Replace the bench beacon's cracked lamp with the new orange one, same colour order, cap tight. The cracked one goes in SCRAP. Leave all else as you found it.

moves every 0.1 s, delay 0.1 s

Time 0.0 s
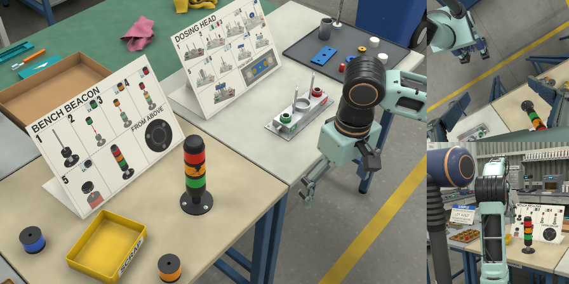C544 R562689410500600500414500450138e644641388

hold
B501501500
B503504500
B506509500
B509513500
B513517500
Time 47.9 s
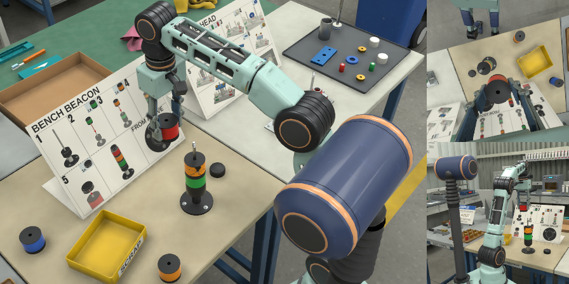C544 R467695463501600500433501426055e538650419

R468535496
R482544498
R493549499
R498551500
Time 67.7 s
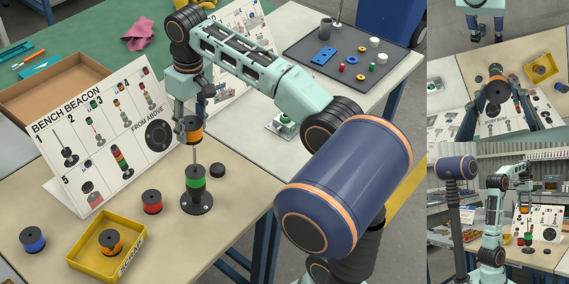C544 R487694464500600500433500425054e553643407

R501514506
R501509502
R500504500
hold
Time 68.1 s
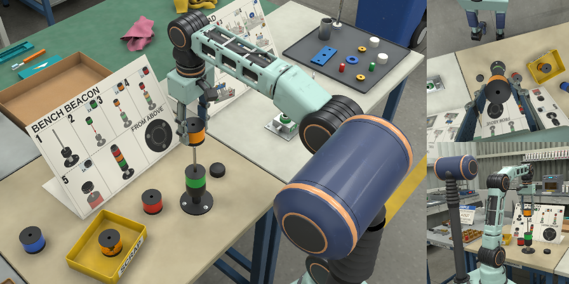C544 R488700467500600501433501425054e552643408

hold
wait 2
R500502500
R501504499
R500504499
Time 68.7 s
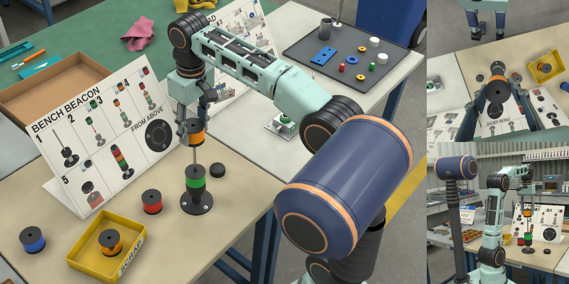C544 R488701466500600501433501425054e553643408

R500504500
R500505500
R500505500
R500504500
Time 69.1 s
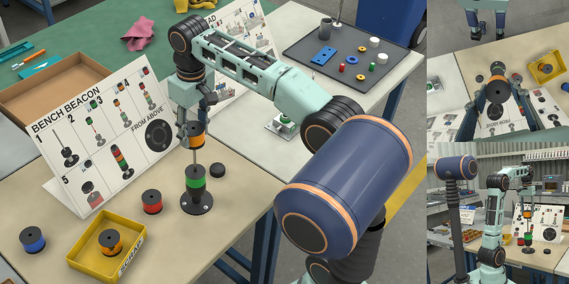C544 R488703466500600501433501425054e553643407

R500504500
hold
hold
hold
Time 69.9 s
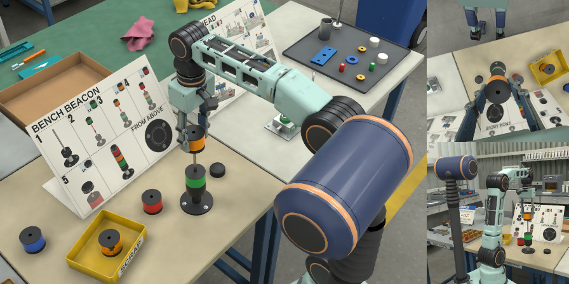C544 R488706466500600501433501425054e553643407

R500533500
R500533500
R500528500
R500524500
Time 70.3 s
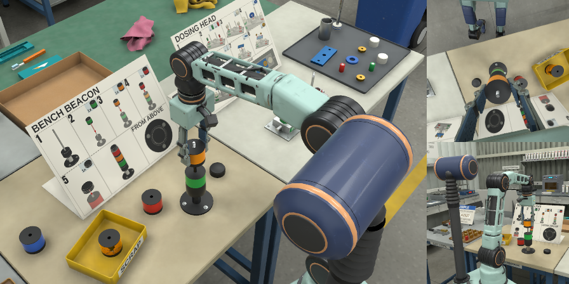C544 R488720466500600501433501425054e553643407

R500518500
R500512500
R501508500
R500505500
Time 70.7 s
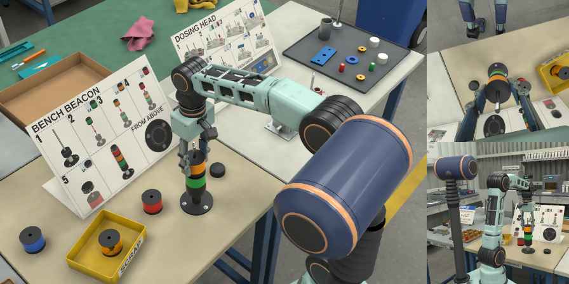C544 R488729466500600501433501425054e552643408

R500503500
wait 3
R500502500
R500503500
R500500500
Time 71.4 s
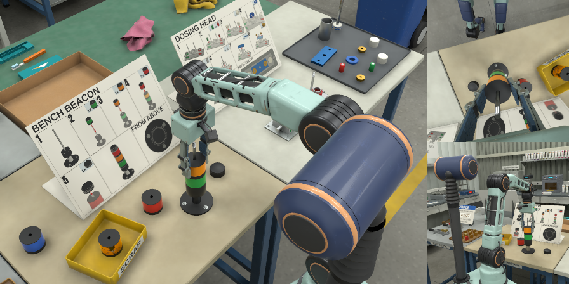C544 R488730466500600501433501425054e552643408

hold
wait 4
R500500500500500500526
hold
hold
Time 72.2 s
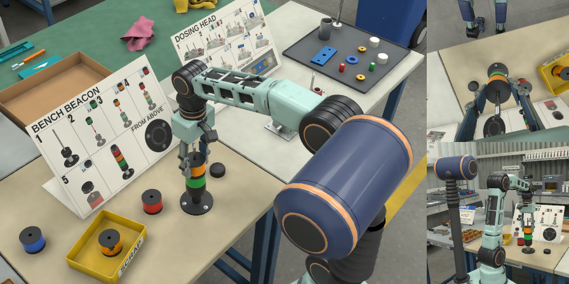C544 R488730466500600501433501425055e552643408

hold
hold
hold
hold
R500495500
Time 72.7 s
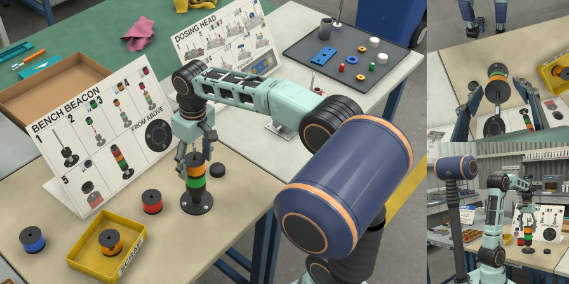C544 R488730466500600501433501425080e552643408

R500488500
R500475500
R500463500
R500456500
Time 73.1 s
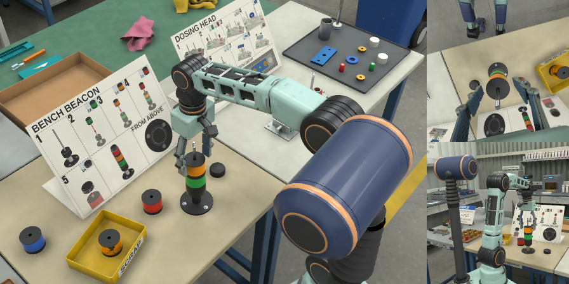C544 R488722466500600501433501425080e553643407

R500452500
R495457499
R488465498
R473480497499500499500
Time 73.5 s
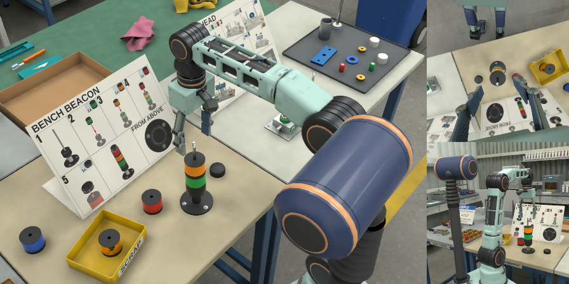C544 R487704466500600501433500426080e553643407

R459492495
R450505494
R450512494
R458525495
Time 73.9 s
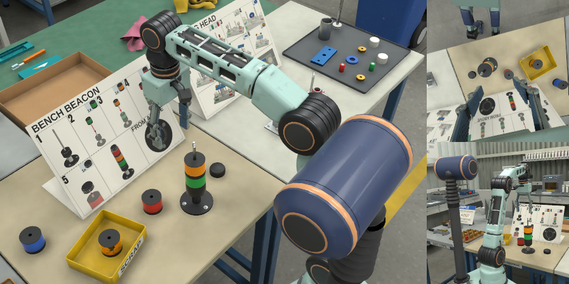C544 R469700464501600500433501426080e538649416

R468538496
R482547497
R492551499
R498552499
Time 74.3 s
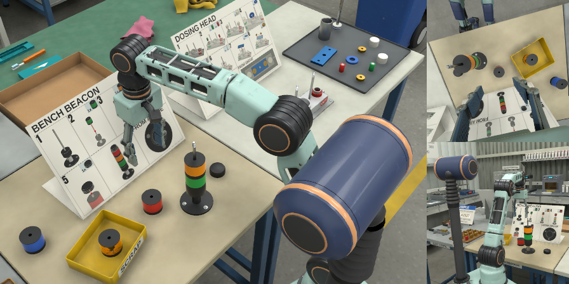C544 R458714462501600500433501425080e533652418

R500552500
R500548500
R500544500
R501535500
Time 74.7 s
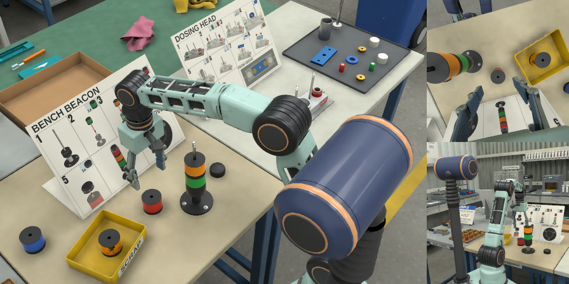C544 R457737462501600500433501425080e532653419

R501527500
R500518500
R500512500
R500505500
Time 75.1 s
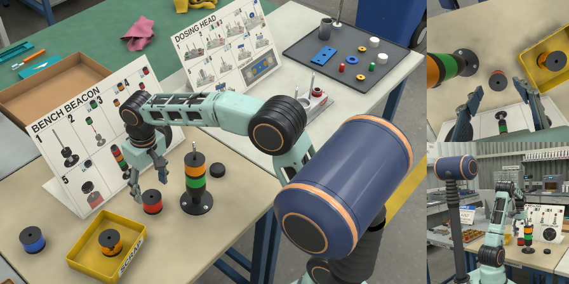C544 R457750462501600500433501425080e530654421

R500502500
hold
hold
R500504500
R500509500
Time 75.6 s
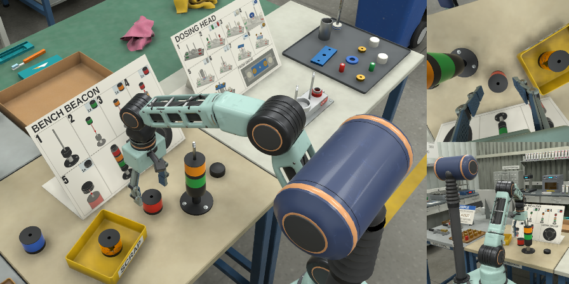C544 R457751462501600500433501425080e530654421

R500516500
R500521500
R500521500
R499517500
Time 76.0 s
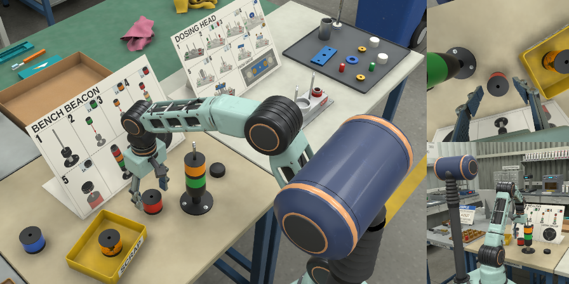C544 R457757462501600500433501425080e528655422

R500511500
R500506500
R500503500
hold
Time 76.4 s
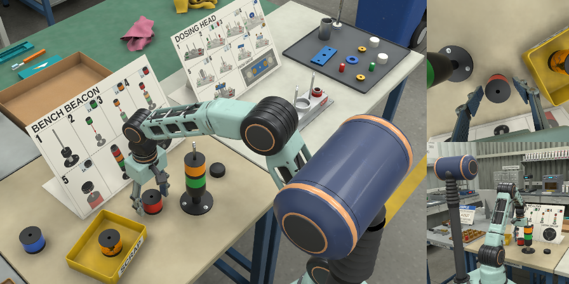C544 R457763462501600500433501425080e527657423

hold
hold
R500500500500500501464
hold
hold
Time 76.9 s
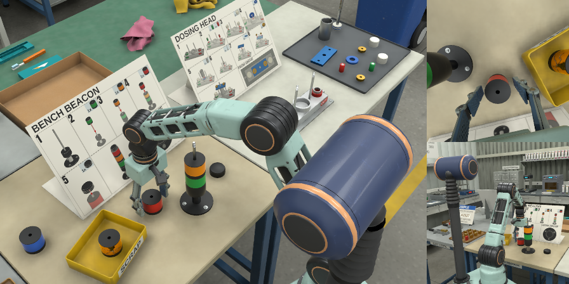C544 R457763462500600500433500425080e527657423

hold
hold
hold
hold
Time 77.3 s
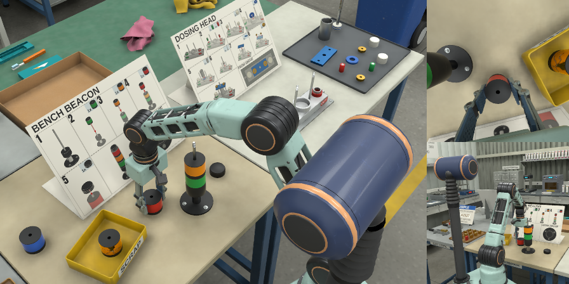C544 R457763462500600500433500425055e527657423

hold
R500496500
R500490500
R500479500
R500466500
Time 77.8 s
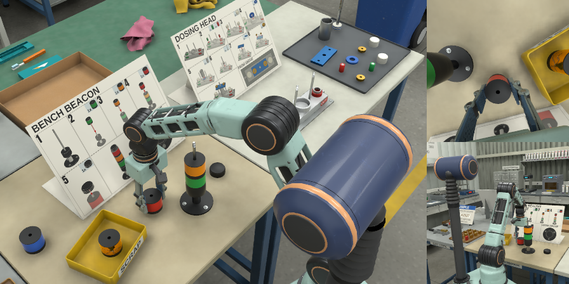C544 R457760462500600500433500425055e529655422

R500456500
R500451500
R501449500
R501448500
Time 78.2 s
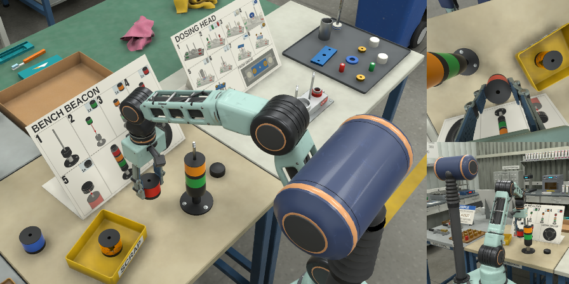C544 R457743462499600501433500425055e532653420

R500449500
R499449500
R501449501
R503448501
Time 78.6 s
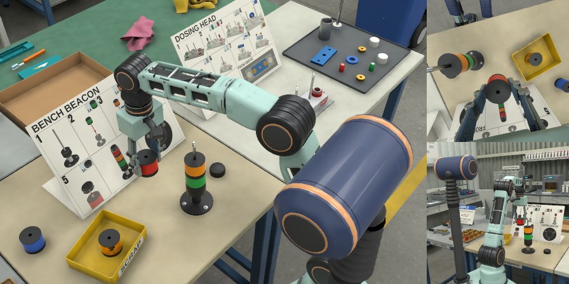C544 R457717462499600500433500425055e534651418

R510452502
R522458503
R535467505
R545481506
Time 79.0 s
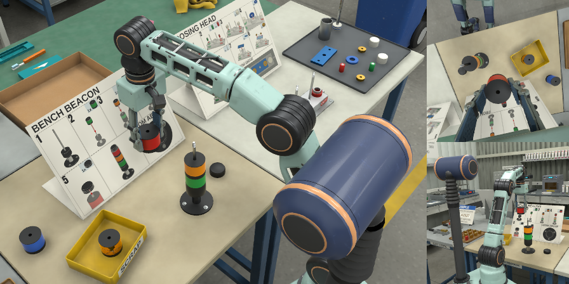C544 R464697463499600501433500425055e538649417

R547493506
R543498505
R534505504
R522513503
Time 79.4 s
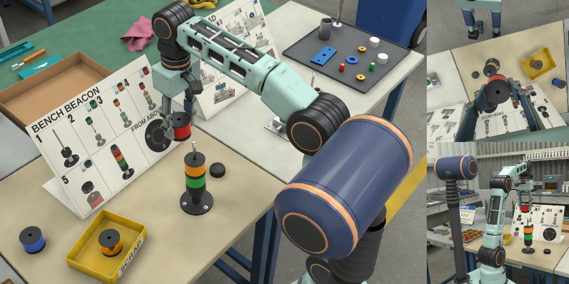C544 R482694466499600500433499425055e548645411

R511515502
R504512501
R501507501
hold
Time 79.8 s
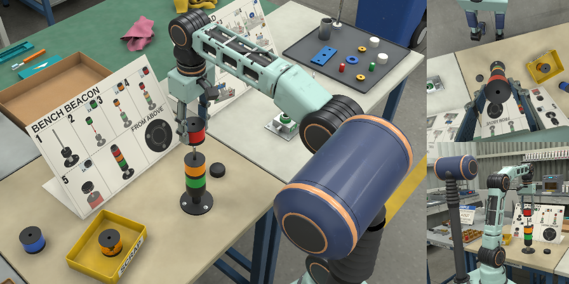C544 R488700467500600500433500425055e553643408

hold
hold
R500501499
R500503499
R500504500
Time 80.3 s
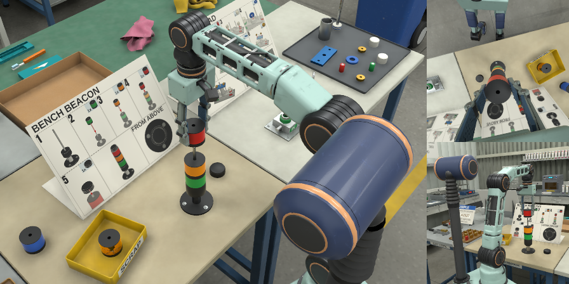C544 R488700467500600500433500426055e553643408

R500504500
R500504500
R500504500
R500504500
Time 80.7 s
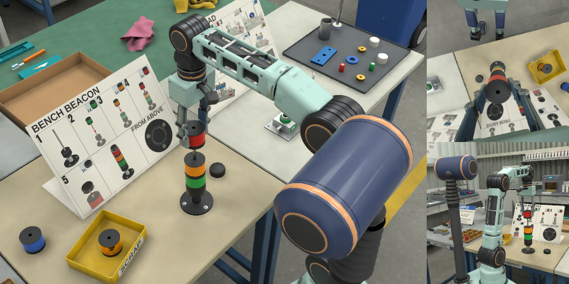C544 R488702467500600500433500426055e553643408

R500504500
R500503500
hold
hold
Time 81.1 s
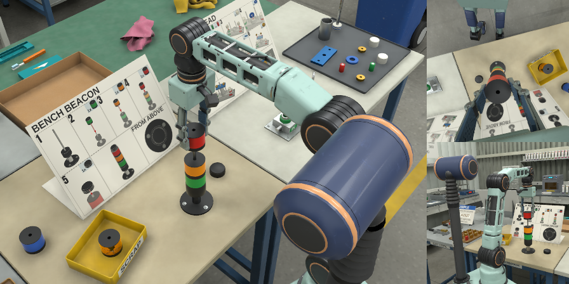C544 R488704467500600500433500426055e553643408

hold
R500506500
R500513500500500499500
R501521500
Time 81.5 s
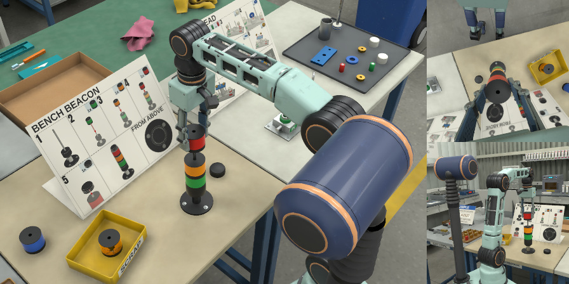C544 R488706467500600500433500426055e553643408

R501525500
R501521500
R501516500
R501511500
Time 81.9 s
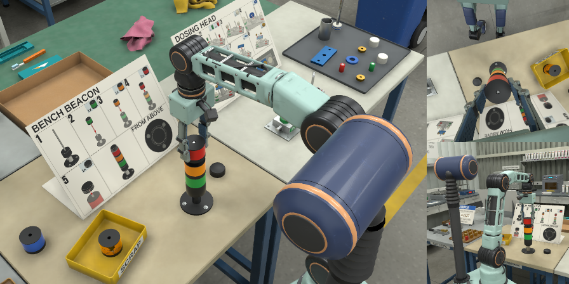C544 R488716467500600500433500425055e553643408

R501507500
R501503500
hold
hold
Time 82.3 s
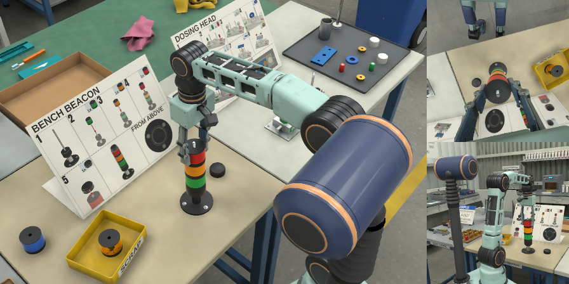C544 R488718467500600500433500425055e553643408

R501500500500500500525
hold
hold
hold
hold
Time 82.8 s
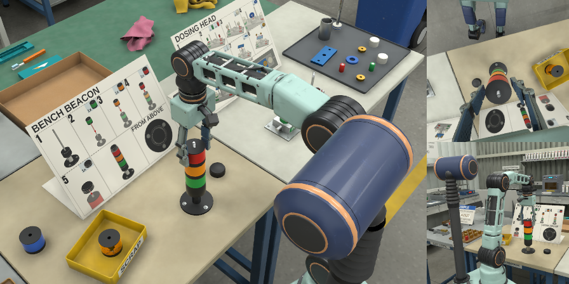C544 R489718467500600500433500426080e553643407

hold
R500497500
R500492500
R500482500
